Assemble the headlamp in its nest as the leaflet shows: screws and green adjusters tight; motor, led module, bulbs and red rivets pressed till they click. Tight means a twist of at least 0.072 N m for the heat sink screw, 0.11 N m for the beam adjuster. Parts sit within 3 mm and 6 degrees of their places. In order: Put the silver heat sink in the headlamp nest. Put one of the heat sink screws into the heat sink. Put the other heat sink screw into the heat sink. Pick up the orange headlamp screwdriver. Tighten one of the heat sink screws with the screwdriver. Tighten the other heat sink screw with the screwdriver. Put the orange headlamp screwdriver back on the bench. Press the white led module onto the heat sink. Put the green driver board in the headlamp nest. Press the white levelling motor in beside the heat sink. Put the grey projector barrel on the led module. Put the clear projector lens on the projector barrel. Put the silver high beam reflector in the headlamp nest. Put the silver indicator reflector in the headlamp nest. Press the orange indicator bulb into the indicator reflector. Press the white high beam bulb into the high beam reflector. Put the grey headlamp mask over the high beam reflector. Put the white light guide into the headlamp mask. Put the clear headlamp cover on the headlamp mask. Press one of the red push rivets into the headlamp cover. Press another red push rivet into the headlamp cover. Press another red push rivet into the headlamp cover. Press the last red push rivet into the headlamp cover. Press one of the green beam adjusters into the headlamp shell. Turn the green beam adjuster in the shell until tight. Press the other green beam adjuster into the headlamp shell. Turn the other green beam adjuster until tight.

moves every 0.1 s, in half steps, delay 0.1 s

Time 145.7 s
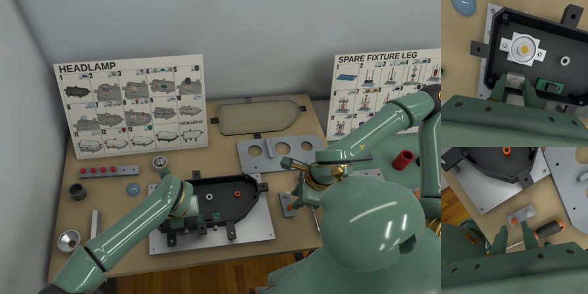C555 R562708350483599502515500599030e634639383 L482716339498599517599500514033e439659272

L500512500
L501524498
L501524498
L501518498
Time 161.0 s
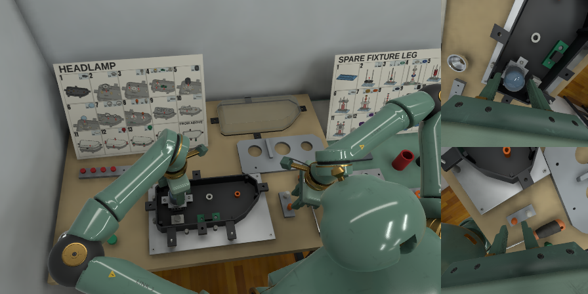C555 R562708350483599502515500599030e634639383 L481708355500600500540500408054e445649291

L497464497
L475458484500502500500
L450460473500504500500
L420474460500508500500
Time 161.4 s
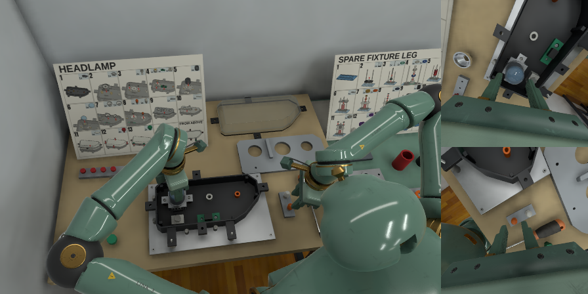C555 R563708350483599502515500599030e634639383 L479702354500600500539500408051e445647289

L400490449500512500500
L389502444500514500500
L386508443500514500500
L386510441498514501500
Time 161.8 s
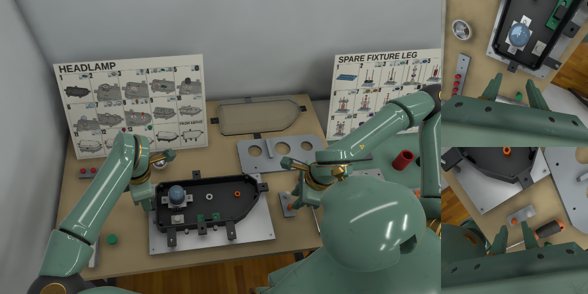C555 R562708350483599502515500599030e634639383 L455699343501600501530501405051e440650269

L384510440499514502500
L387510444499514502500
L393510445498514501500
L402514452499512502500
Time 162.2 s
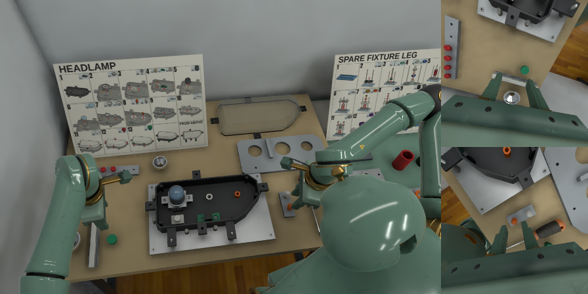C555 R562708350483599502515500599030e634639383 L433701332500600501521501402051e439655260

L416522458499508502500
L437528467499506502500
L459532477
L478530489
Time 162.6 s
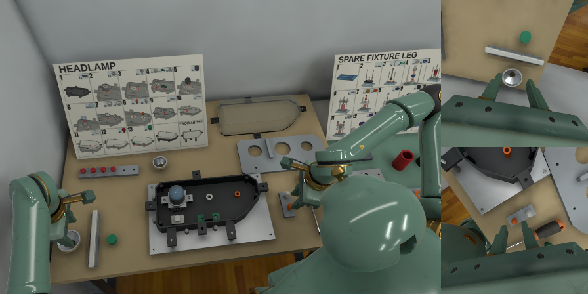C555 R562708350483599502515500599030e634639383 L415706323500600501514501401051e439658255

L493522496
L498512499
hold
hold
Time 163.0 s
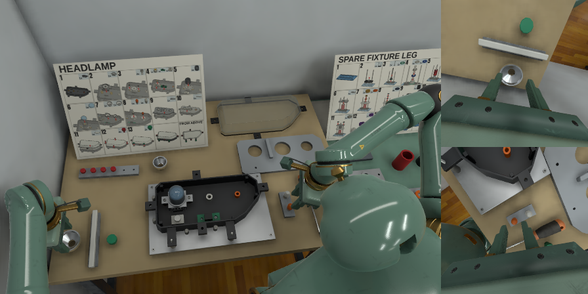C555 R562708350483599502515500599030e634639383 L412711322500600501514501401051e439660254

hold
hold
L498512501498500499521
L494524507
L494534507
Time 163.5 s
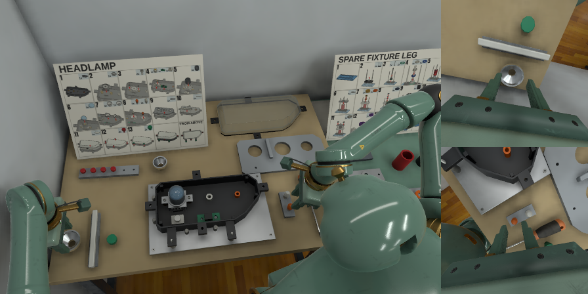C555 R562708350483599502515500599030e634639382 L412713322500600500514500401069e439660255

L496536505
L498528501
L500518500
L500510500
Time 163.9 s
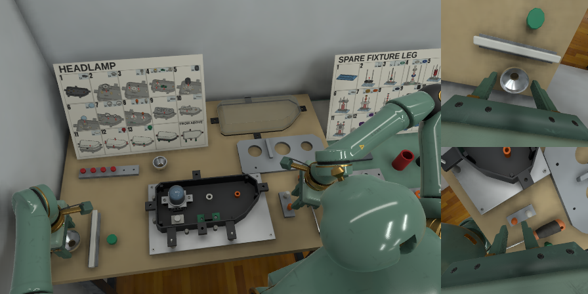C555 R562708350483599502515500599030e634639383 L411720324500600500514500401072e439661257

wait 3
L501498498500500500460
L501498498500500500460
L500498500500500500460
hold
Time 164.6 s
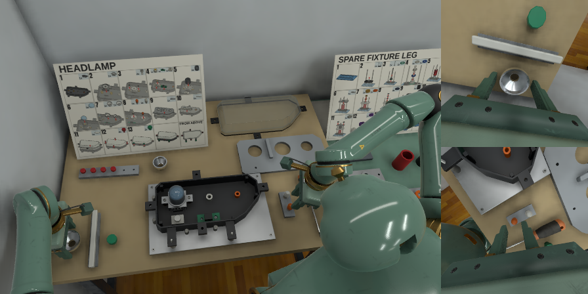C555 R562708350483599502515500599030e634639383 L411721324500600500514500401072e439661257

hold
L501500498500500500460
L501500498500500500490
L501498498500500500490
L502490499500500500490
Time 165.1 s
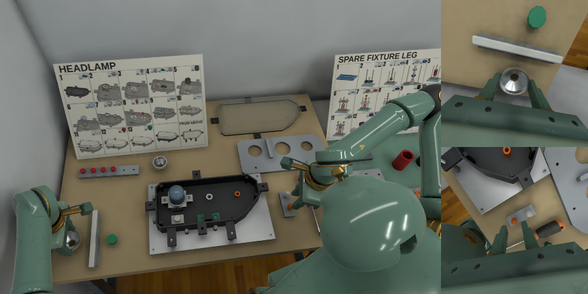C555 R562708350483599502515500599030e634639383 L411720324500600500514500401057e439661257

L504474501
L513456504
L528442510
L551440519
